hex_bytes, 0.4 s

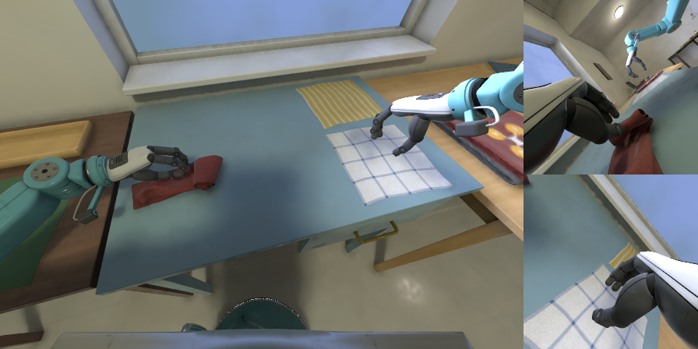R 294 306 314, 0 100 0, -42 0 91, 46, tips 15 17 124, 21 77 125, 4 78 125. L -197 360 270, 68 69 27, -64 73 -25, 10, tips 16 -36 124, 21 -61 125, 4 -61 125. Base. Head 0 54. Camera 1210, 0 81 58, 100 0 0

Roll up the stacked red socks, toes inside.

8008008008008008008588008008008008008008008008008037FE7F1800800800D327FD82D8068007DF8008007DF7FF800800800800800
